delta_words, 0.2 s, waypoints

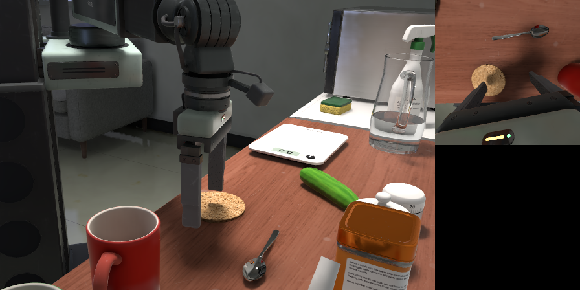R -11 298 578, 0 100 0, -27 0 -96, 110. Camera 1141, 1 34 94, 100 -3 0

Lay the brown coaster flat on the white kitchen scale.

R right 6 away 17 tipaway 0
